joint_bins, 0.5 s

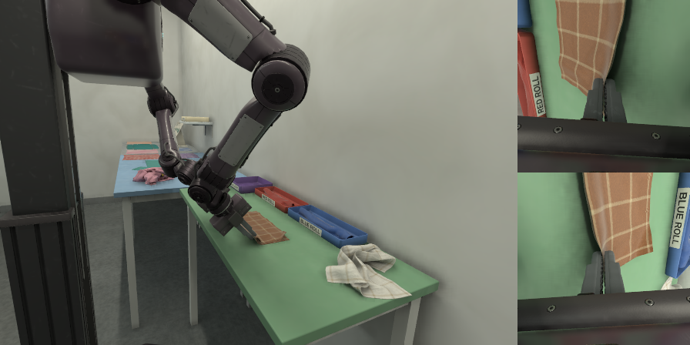R joints 56 13 -135 90 -1 -71 44, 368 -35 23, 67 0 -74, 74 0 67, 2. L joints 27 41 -108 95 43 -51 -22, 367 148 25, 67 0 -74, -74 0 -67, 2. Torso joints 871. Base. Camera 69 -702 365, 42 88 -21, 91 -42 3

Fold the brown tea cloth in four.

128 128 128 129 128 128 128 22 128 128 128 128 127 128 128 40 128 128 128 128
